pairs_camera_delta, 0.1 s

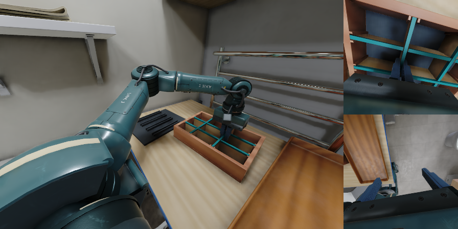R 459 92 -89, 0 87 48, 67 36 -65, 110. L 217 95 475, 0 88 48, -67 -36 65, 6. Base. Head 48 29. Camera 362, 0 -88 -48

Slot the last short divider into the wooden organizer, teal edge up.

R: position x=+1 y=+0 z=+1 rotation rx=+0.0 ry=+0.0 rz=+0.0 | L: position x=+0 y=+4 z=+2 rotation rx=-0.1 ry=+0.0 rz=+0.0 grip=+10 | base forward=+0 left=+0 turn_left=+0.0
